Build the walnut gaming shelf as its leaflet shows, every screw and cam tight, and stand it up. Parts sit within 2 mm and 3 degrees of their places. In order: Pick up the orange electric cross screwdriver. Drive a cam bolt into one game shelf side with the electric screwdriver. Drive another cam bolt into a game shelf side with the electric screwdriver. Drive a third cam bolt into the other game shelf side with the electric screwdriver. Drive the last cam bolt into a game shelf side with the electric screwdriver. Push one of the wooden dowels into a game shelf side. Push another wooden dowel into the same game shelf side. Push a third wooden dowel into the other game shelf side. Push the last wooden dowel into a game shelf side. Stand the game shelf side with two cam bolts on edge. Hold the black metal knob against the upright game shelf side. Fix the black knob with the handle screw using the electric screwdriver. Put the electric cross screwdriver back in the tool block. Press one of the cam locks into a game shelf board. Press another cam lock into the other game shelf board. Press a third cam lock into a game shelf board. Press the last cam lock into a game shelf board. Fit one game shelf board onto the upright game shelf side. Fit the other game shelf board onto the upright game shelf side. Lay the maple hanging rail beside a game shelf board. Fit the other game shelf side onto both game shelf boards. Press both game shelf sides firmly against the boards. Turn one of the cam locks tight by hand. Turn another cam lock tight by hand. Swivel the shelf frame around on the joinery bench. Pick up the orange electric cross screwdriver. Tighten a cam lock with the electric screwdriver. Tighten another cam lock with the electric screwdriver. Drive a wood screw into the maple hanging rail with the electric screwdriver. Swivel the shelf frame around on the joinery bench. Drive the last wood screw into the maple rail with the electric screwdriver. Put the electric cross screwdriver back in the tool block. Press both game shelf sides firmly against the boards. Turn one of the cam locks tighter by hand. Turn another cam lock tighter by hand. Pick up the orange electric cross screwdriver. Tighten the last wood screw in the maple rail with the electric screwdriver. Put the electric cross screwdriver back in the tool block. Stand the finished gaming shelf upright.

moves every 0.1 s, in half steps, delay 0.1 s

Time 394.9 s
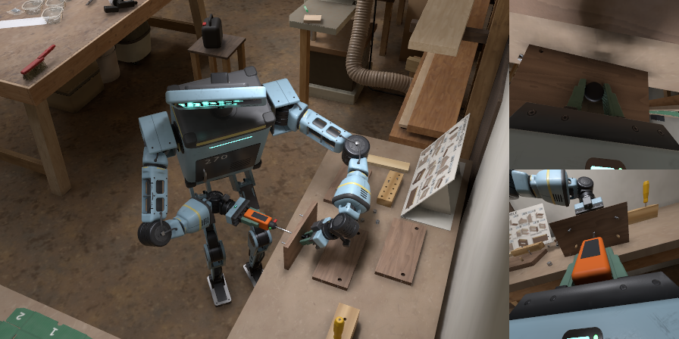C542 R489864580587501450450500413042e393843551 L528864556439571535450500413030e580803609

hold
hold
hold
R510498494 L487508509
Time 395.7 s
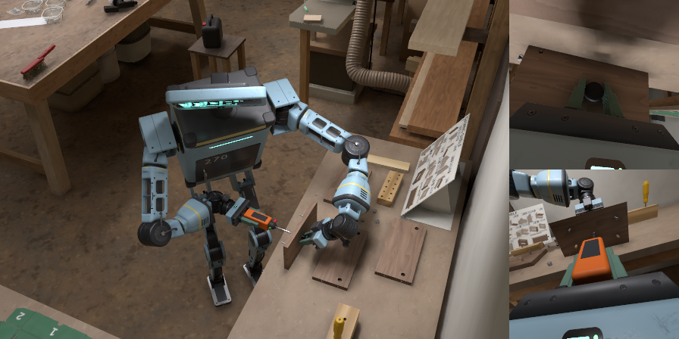C542 R489864580587501451451500413042e392843551 L528865556439571536449500414030e579804608

R498498501 L502502500
hold
hold
R502500499 L498500500
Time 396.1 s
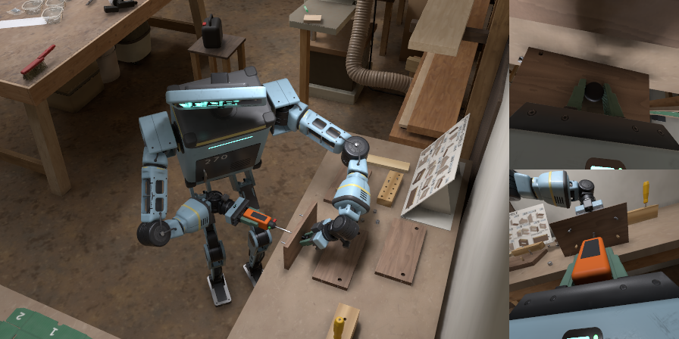C542 R489863580587501451451500413042e392843551 L528866556439571536449501414030e579804608

R505500497 L496500501
R507498496 L493500504
R510498494 L490500506
R512498495 L488500505
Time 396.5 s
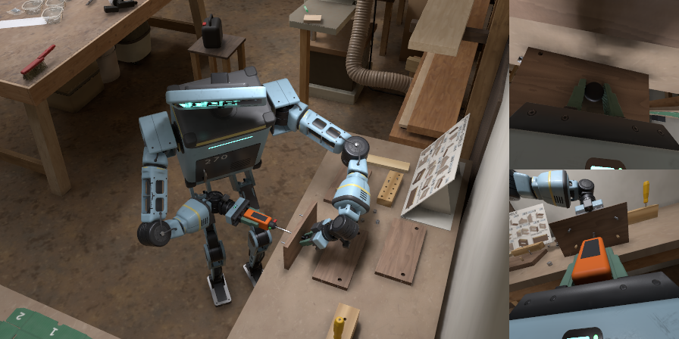C542 R489864579587501451451500413042e392843551 L528866556439571536450501414030e579804608

R512498493 L486500507
hold
hold
hold
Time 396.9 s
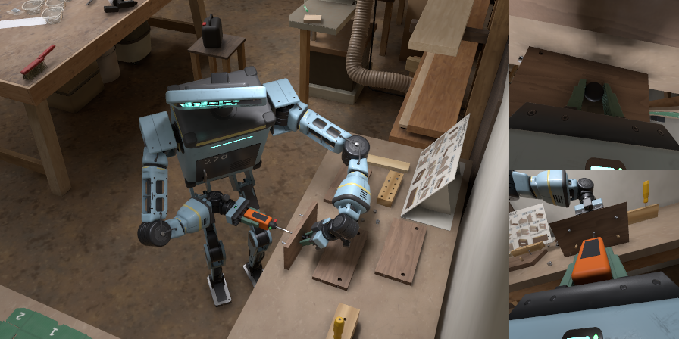C542 R490864580587501451451500413042e392843551 L528865556440571535450500414030e580804609

hold
hold
hold
hold
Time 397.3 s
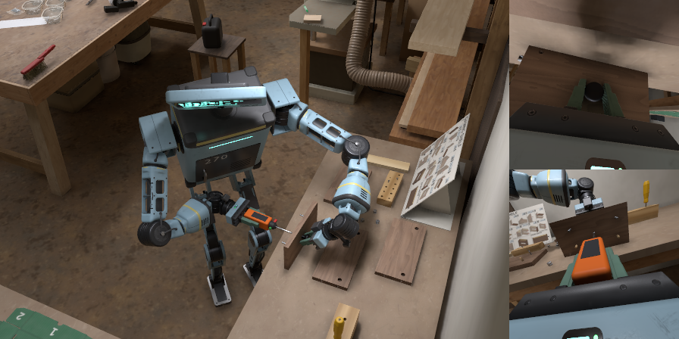C542 R490864579587501451451500413042e392843551 L528865556439571535450500413030e580804609

hold
hold
hold
R510498494 L488508507
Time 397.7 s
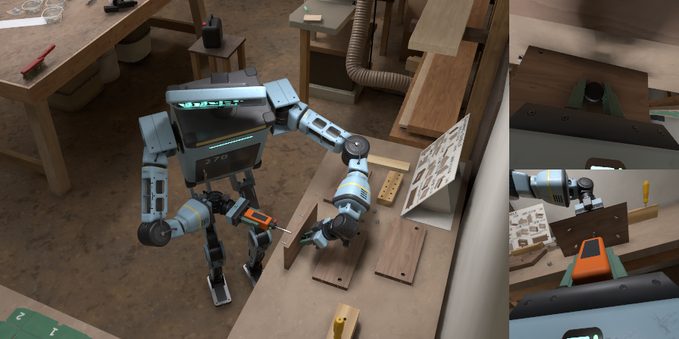C542 R490864579587501450450500413042e392843551 L528865556439571535450500413030e580804609

R507498496 L493508504
R503496497 L495506503
R498496500 L498504501
R496498501
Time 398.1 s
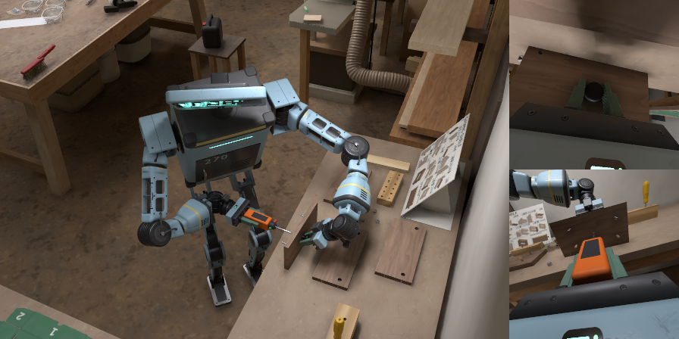C542 R490863579587501451451500413042e392843551 L528865555439571536449500414030e579804608

R495500503
hold
L498500501
R502498499 L493500502
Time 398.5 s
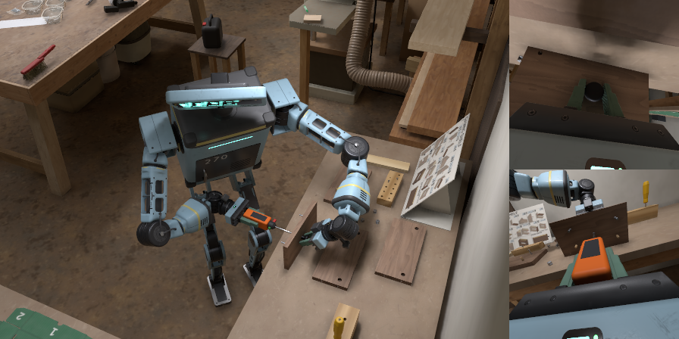C542 R489864580587501451451500413042e392843551 L528865556439571536449501414030e579804608

R505498497 L493500504
R509498496 L493500504
R512498493 L491500504
R515498491
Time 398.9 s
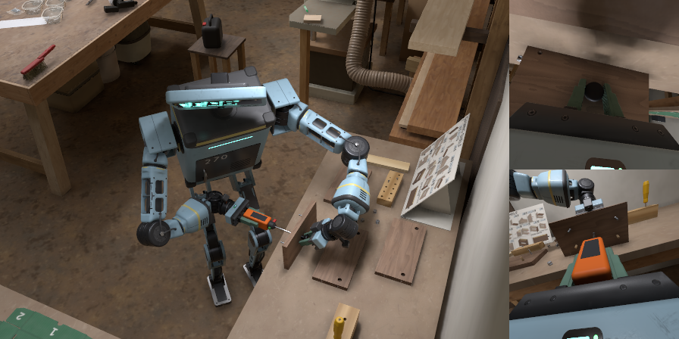C542 R489864580587501451451500413042e392843551 L528865556440571536450501414030e579804608

L488502505
R513496491
hold
hold
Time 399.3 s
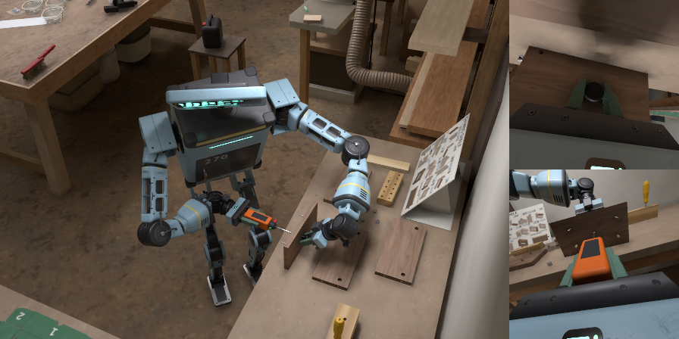C542 R490864580587501450450500413042e392843551 L528865556440571535450500414030e579804608

hold
hold
hold
hold
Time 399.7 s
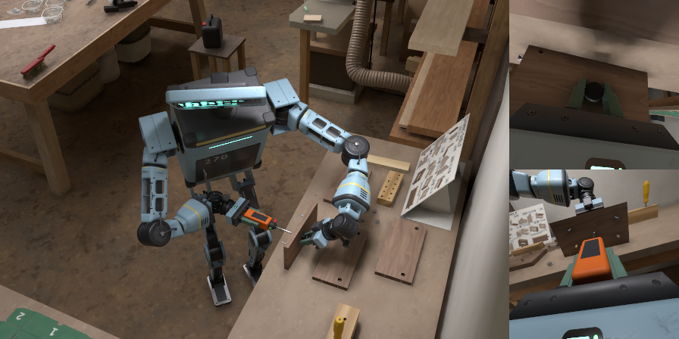C542 R490864579587501451451500413042e392843551 L528864555439571535450500413030e579804608

hold
hold
hold
R510498494
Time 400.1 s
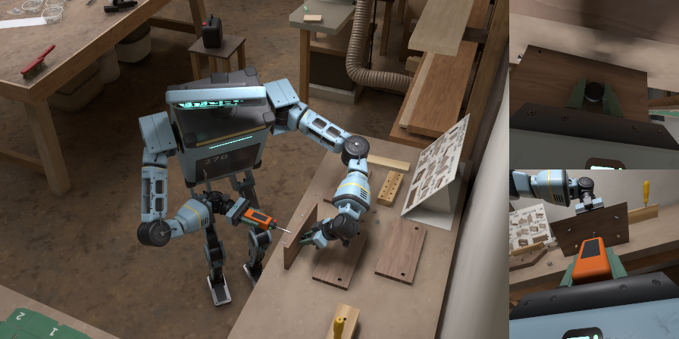C542 R490864579587501451451500413042e392843551 L528864555439571535450500413030e579804608

R507498496 L491508510
R503498497 L494508509e500498500
R498498500 L499508506
R498496501 L499504504
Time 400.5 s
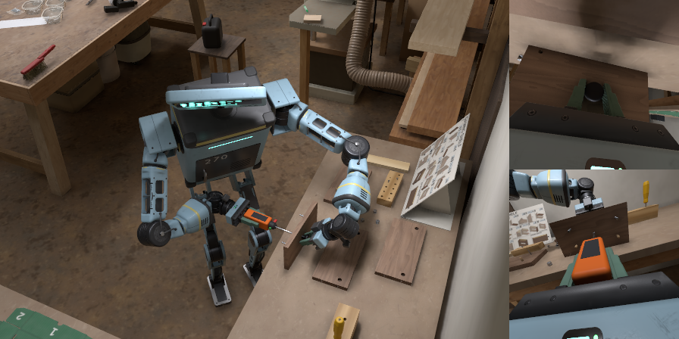C542 R489864579587501451451500413042e392843551 L528865556439571536450500414030e580804608

R498498501e503496497 L502502500
hold
hold
R502498499 L498500501
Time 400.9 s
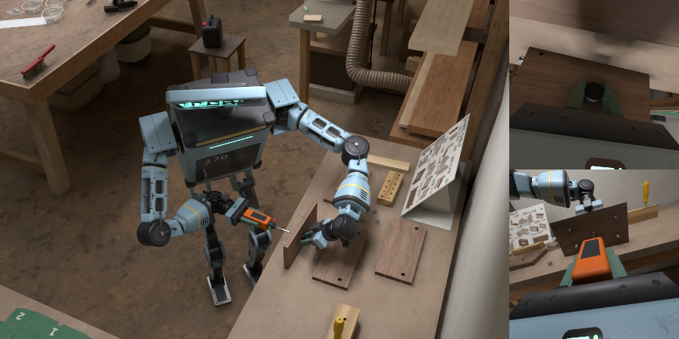C542 R489864580587501451451500413042e392843551 L528865556439571536449501414030e579804608

R505498497 L495500503
R507498496 L495500505
R510498494 L490500506
R512498493
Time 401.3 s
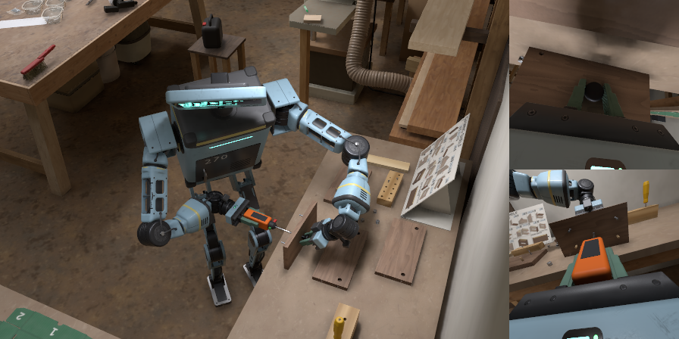C542 R489864579587501451451500413042e392843551 L528865556439571536449501414030e580804609

R512498493 L486500507
R512498493
hold
hold
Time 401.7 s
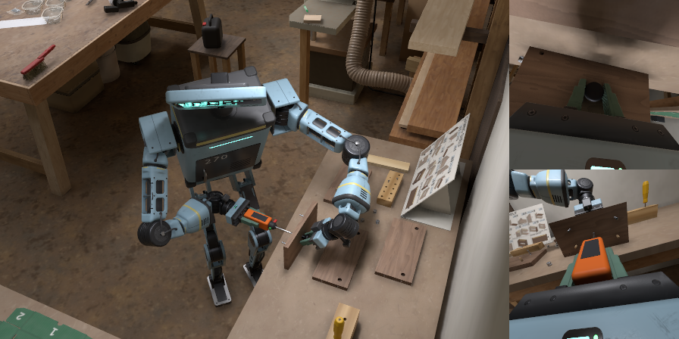C542 R489864579587501450450500413042e393843551 L528865556440572535450500413030e580803609

hold
hold
hold
hold
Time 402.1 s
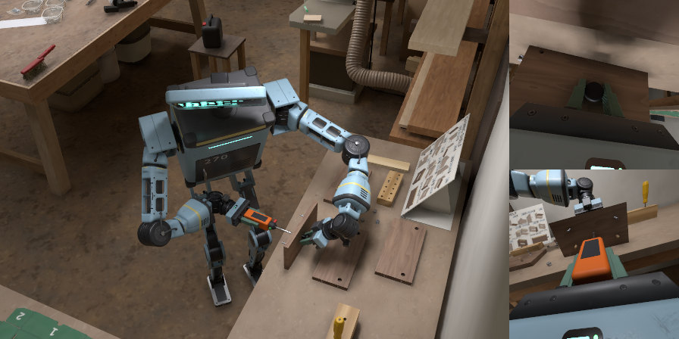C542 R490864579587501450450500413042e393843551 L528865556440572535450500413030e580803609

hold
hold
hold
hold
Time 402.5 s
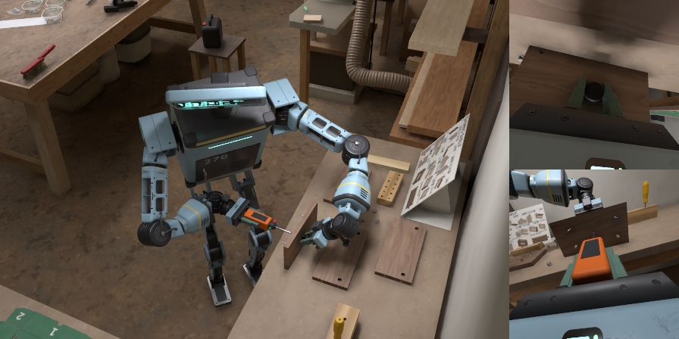C542 R489864579587500450450500413042e393843551 L528864556439571535450500413030e580803609

hold
hold
R510496492 L488508507
R508496494
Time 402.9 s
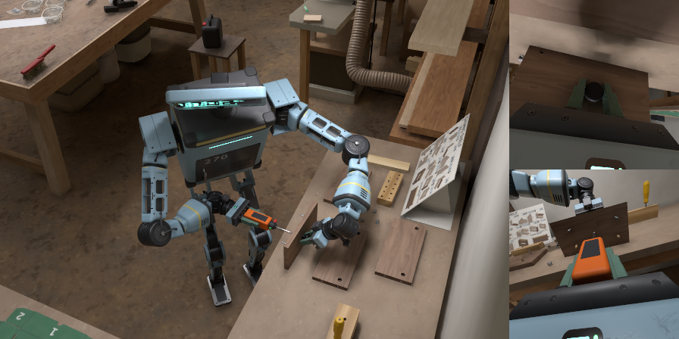C542 R490864580587501451451500413042e393843551 L528864556439571535450500413030e580803609

R503498497 L491506504
R498498500 L496504501
R498498500 L498504500
R498498501 L500502498
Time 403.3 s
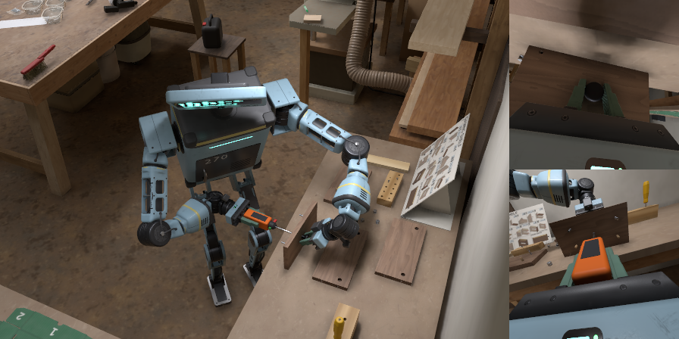C542 R489864580587501451451500413042e392843551 L528865556439571536449501414030e579804608

hold
hold
R500500498 L498500501
R505500497 L496500501
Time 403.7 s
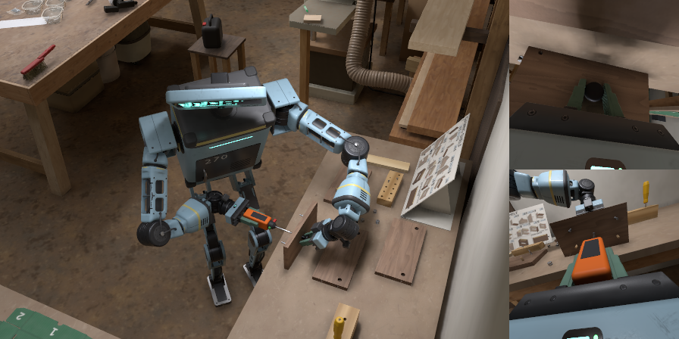C542 R489863580587501451451500413042e392843551 L528865556439571536449501414030e579804608

R507498496 L493500502
R510498494 L490498506
R512498493 L488498507
L486500507
